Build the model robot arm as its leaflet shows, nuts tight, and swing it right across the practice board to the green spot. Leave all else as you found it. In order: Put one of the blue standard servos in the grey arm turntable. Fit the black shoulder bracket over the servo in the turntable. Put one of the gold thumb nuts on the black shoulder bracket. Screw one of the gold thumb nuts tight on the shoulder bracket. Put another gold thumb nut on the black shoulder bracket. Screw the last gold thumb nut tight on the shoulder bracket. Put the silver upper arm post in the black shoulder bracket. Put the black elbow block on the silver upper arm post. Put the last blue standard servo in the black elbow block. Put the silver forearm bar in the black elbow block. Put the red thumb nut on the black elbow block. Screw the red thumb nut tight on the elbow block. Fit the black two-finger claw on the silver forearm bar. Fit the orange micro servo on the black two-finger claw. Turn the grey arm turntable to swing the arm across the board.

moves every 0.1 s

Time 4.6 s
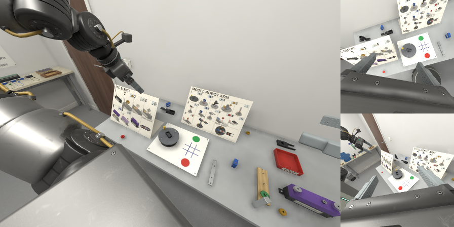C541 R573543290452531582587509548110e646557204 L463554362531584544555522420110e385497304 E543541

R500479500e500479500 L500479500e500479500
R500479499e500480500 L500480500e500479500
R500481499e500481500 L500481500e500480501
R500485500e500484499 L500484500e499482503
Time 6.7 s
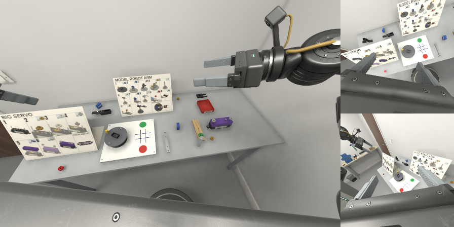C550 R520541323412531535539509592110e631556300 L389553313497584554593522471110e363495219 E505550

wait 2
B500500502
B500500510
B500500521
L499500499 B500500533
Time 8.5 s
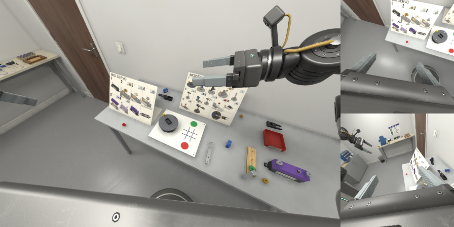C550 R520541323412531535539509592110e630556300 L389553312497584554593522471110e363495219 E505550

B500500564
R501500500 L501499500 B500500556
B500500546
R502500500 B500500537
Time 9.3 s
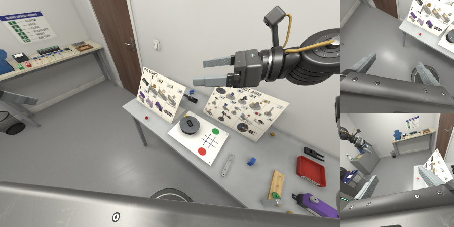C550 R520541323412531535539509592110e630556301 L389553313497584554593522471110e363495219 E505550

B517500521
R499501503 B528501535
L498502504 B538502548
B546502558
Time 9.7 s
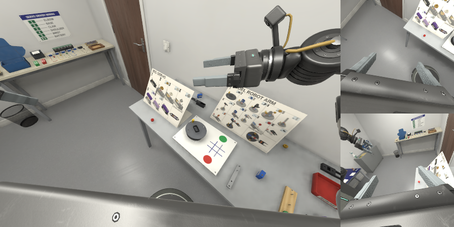C550 R520541323412531535539509592110e630556301 L389553313497584554593522471110e362495220 E505550

B553503566
L499500501 B558504573
R498500501 L499500500 B561504576
L498500499 B562504577
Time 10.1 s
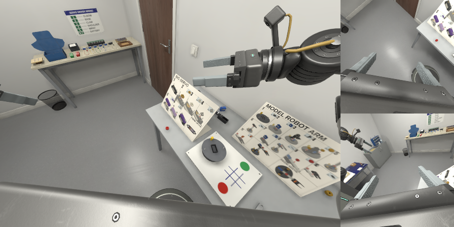C550 R520541323412531535539509592110e630556301 L389553312497584554593522471110e362495219 E505550

B560504575
B558504573
B554503566
B547503558
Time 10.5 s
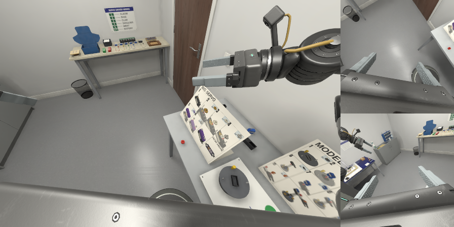C550 R519541323412531535539509592110e628556305 L389553312497584554593522471110e363495218 E505550

R501499497 B538502548
L501499498 B528501535
B518501521
L501498496
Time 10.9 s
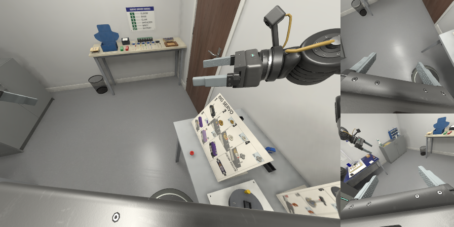C550 R520541323412531535539509592110e630556299 L389553312497584554593522471110e363495218 E505550

R502499496 L501499498
hold
hold
L500500501
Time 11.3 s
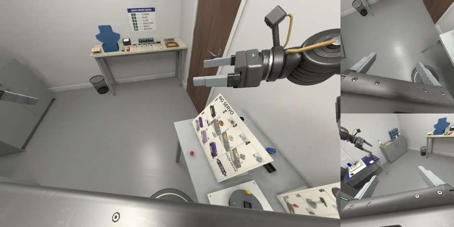C550 R520541323412531535539509592110e630556301 L389553313497584554593522471110e362495220 E505550

hold
hold
hold
hold
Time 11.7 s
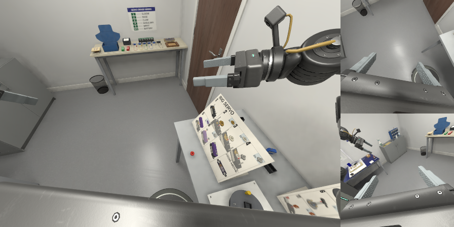C550 R520541323412531535539509592110e630556300 L389553313497584554593522471110e363495219 E505550

R512505513499509498500
R523512528498519496487
R528518537497524494500e507481495
R529523541495526493483e505470494
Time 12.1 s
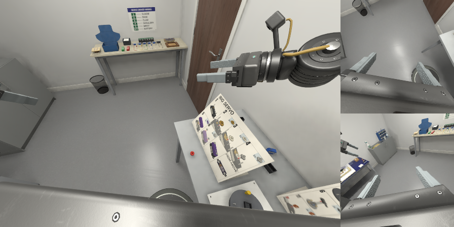C550 R527546332423536552558509581097e632552298 L389553313497584554593522471110e363495219 E505550

R532527541494527492500e504462493
R537529535493527492492e503461492
R542529529493527493500e502461491
R546531523493527494493e500462491
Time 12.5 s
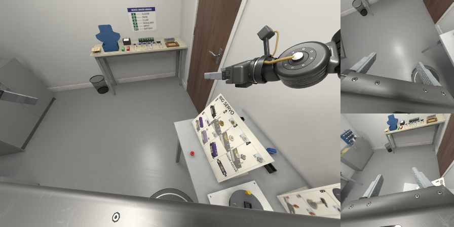C550 R542557348451549572585508552079e634537295 L389553313497584554593522471110e363495219 E505550

R550533518493528495500e497464493
R551533513492527496494e493467495
R551534509492527497500e492468496
R551533505492526497495e488469498
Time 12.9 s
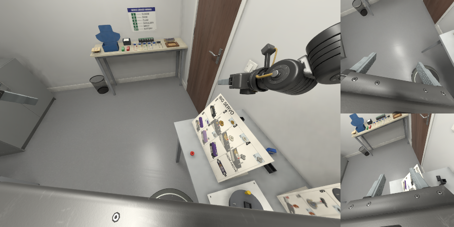C550 R562571354484559579599506516066e633524292 L389553313497584554593522471110e363495219 E505550

R551533502492526498500e487471499
R551534499492526499495e486474501
R551535496493526499500e484477504
R550535494493525500494e483481505
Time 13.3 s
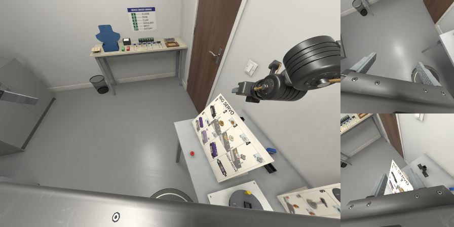C550 R583586354513568573598504479056e628514292 L389553313497584554593522471110e363495219 E505550

R549535492493525501500e489493506
R549535490494526501496e495506509
R547536489494525502500e500515509
R546537487495524502496
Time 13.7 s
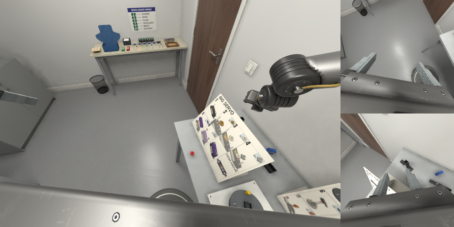C550 R604601351535574557584503445046e626515295 L389553313497584554593522471110e363495219 E505550

R544537486495524502500
R543537484495525503500
R541537484496525504500
R540537483497524504500
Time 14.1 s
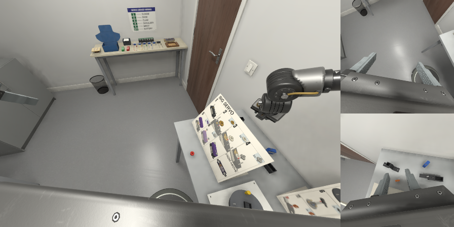C550 R619614345547579540563502422042e630525296 L389553313497584554593522471110e363495219 E505550

R539538481497524504500
R537538480497524504500e508522498
R536539480498524504500
R534538480499524504500
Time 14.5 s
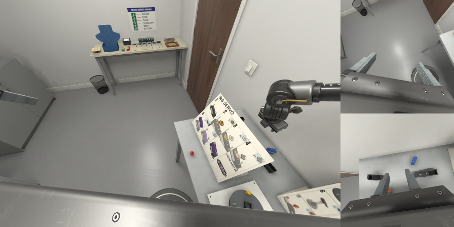C550 R636631338553583518531501405042e634535295 L389553313497584554593522471110e363495219 E505550

R532539479499524504500
R531541479499524504500
R529542478500523504500e510534492
R526542478501522504500e509535490 Le500499500
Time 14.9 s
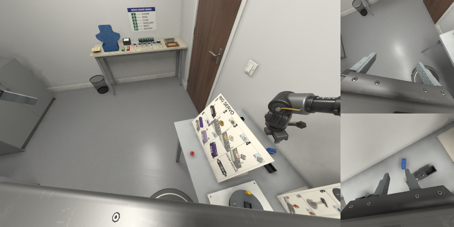C550 R651650328550587496492500400042e638548293 L389553313497584554593522471110e363495219 E505550

R521538481501518503500e508534489
R514531488501513502500e503529494
R508521493e500517498
R503513497500502501500
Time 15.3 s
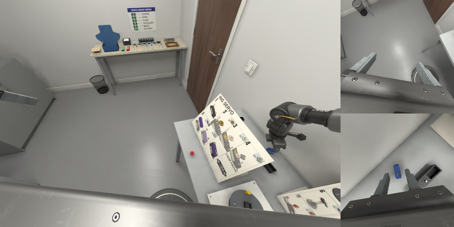C550 R658664322545588487472500404042e639560290 L389553313497584554593522471110e362495219 E505550

R501506500
R500503500
R500502500
hold
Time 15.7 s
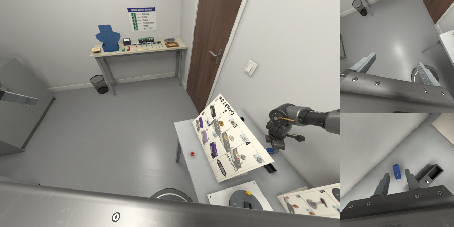C550 R658666322545588487472500404042e639561290 L389553313497584554593522471110e363495219 E505550

hold
hold
R501504500
R503508501e500509498
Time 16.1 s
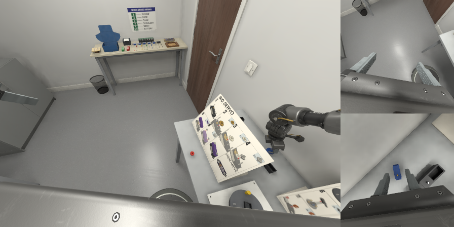C550 R659667322545588487472500404042e639562290 L389553313497584554593522471110e363495219 E505550

R503511501500499500500e499512499
R503511500e499511499
R503511499e499509499
R502511499
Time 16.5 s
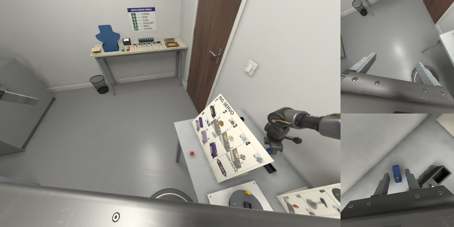C550 R660672322545588487473500404042e638567290 L389553313497584554593522471110e363495219 E505550

R502509500
R501507499
R501504500
hold
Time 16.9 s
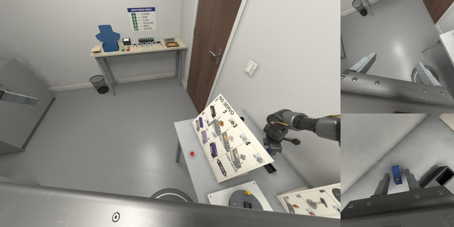C550 R660675322545588487473500404042e638569290 L389553313497584554593522471110e363495219 E505550

R500500500
R500500500500500500460
R500500500500500499460
R500500500500500500460
R500500500500500500462
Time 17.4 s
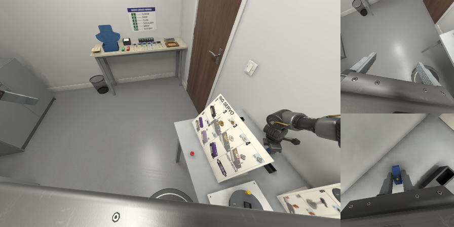C550 R661675322545588487473500404020e638569290 L389553313497584554593522471110e363495219 E505550

R500500500
hold
hold
hold
R500486500
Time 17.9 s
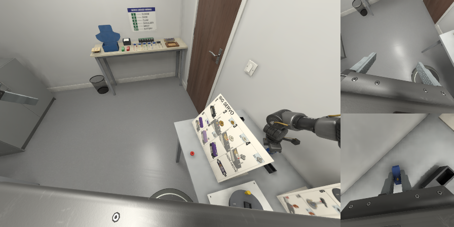C550 R660675322545588487473500404019e637569290 L389553313497584554593522471110e363495219 E505550

R498472501501499500500
R490461506502494499500
R481459511502489498500
R475460517502485497500
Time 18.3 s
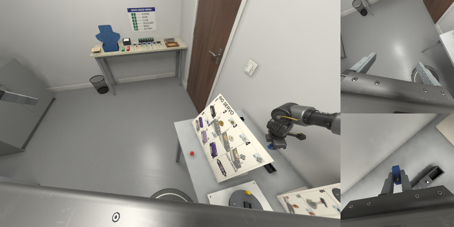C550 R656661324547588493481503402019e641560287 L389553313497584554593522471110e362495219 E505550

R473464520502483497500
R473467522502482497500e496479507
R473467522501482497500e494479510
R474467521501482498500e494478508
